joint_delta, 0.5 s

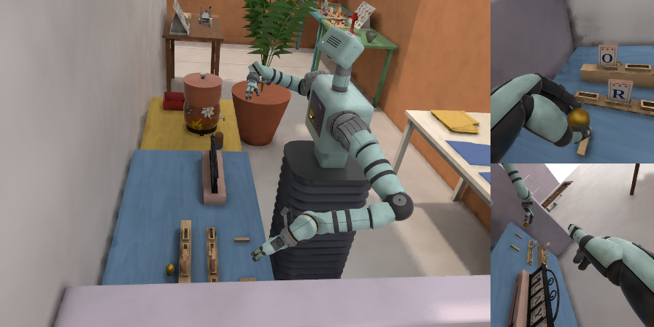R joints -16 60 28 119 152 -85 -34, 298 -323 323, 19 50 -85, 30 79 53, 0, tips 54 80 67, 19 68 88, 4 71 93. L joints -29 69 4 112 46 -32 90, 354 476 137, 36 -42 -83, -75 -66 0, 23, tips 12 -20 104, 18 -56 105, 3 -56 105. Torso joints 365. Base. Camera 595 1384 1113, -15 -82 -55, -99 12 9

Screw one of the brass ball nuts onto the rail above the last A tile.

Rt501500500i500500500m500500500 L611453435662474287617485t503478493i499515495m500507498 B500500500
